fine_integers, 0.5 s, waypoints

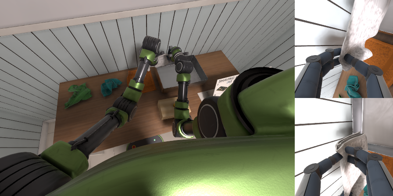R 634 -361 271, 74 -6 -67, -67 5 -74, 4, tips 0 -11 143, 12 10 145, -12 11 145. L 645 -206 270, 74 -5 -67, -67 -15 -73, 2, tips 0 9 142, 12 -11 146, -12 -10 145. Base. Camera 93 -22 835, 41 -13 -90, -31 -95 0
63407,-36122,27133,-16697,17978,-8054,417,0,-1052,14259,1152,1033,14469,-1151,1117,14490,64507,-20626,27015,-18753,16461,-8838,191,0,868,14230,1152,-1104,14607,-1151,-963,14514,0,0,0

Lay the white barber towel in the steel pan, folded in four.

63407,-36122,27133,-16706,17957,-7958,0,0,349,13557,1151,-9,14040,-1151,-191,13975,64456,-20496,27057,-18813,16430,-8824,0,0,-361,13543,1152,354,13969,-1151,366,13931,4363,-9778,-5
